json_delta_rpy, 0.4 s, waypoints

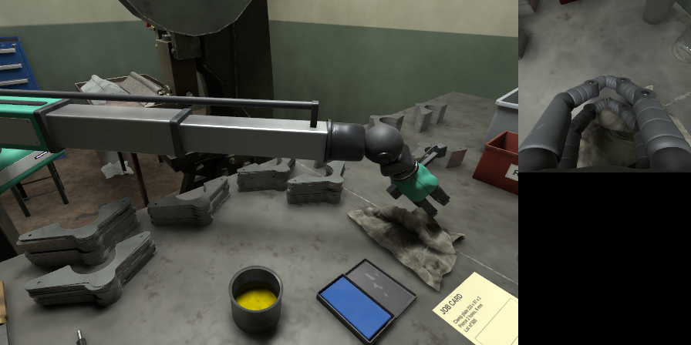R 1217 49 811, 65 29 -71, 40 -92 0, 0, tips 18 -3 147, 18 6 149, -18 10 147, -18 -3 147. Camera 899 -538 1220, -12 85 -52, 99 14 -1

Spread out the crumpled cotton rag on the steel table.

{"arm": {"position": {"x": -25.4, "y": 36.7, "z": 20.0}, "rotation": {"roll": 2.5, "pitch": -5.9, "yaw": 12.6}, "thumb": {"thumb_x": 0.0, "thumb_y": 27.4, "thumb_z": -17.7}, "index": {"index_x": 0.0, "index_y": -40.9, "index_z": -28.9}, "middle": {"middle_x": 0.0, "middle_y": -38.3, "middle_z": -24.7}, "ring": {"ring_x": 0.0, "ring_y": 36.7, "ring_z": -26.6}}}
